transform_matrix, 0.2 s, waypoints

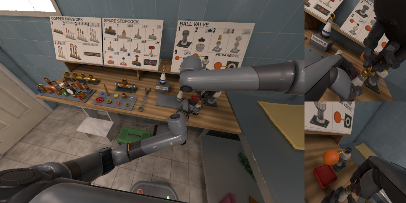R 552 -201 137, 3 -8 -100, 23 -97 9, 0, tips 15 37 123, 24 55 124, 6 52 124, -14 43 57. L 544 -193 71, 36 -85 -38, -92 -39 0, 21, tips 17 -27 124, 25 -63 125, 6 -65 124, -14 -43 57. Camera 129 11 515, 68 9 -73, 13 -99 0
right matrix: 0.973 0.230 0.026 0.552 0.231 -0.969 -0.085 -0.201 0.006 0.088 -0.996 0.137; gripper: 0.000; thumb: 0.015 0.037 0.123; index: 0.024 0.055 0.124; middle: 0.006 0.052 0.124; ring: -0.014 0.043 0.057
left matrix: 0.151 -0.921 0.360 0.544 -0.353 -0.390 -0.850 -0.193 0.923 0.001 -0.384 0.071; gripper: 0.021; thumb: 0.017 -0.027 0.124; index: 0.025 -0.063 0.125; middle: 0.006 -0.065 0.124; ring: -0.014 -0.043 0.057

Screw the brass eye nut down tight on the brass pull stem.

right matrix: 0.896 0.443 0.036 0.551 0.444 -0.892 -0.079 -0.200 -0.003 0.086 -0.996 0.145; gripper: 0.002; thumb: 0.015 0.036 0.123; index: 0.024 0.057 0.124; middle: 0.006 0.054 0.124; ring: -0.013 0.043 0.056
left matrix: 0.156 -0.920 0.360 0.544 -0.358 -0.392 -0.848 -0.193 0.921 0.004 -0.390 0.067; gripper: 0.006; thumb: 0.019 -0.055 0.114; index: 0.024 -0.047 0.119; middle: 0.006 -0.051 0.118; ring: -0.013 -0.043 0.057
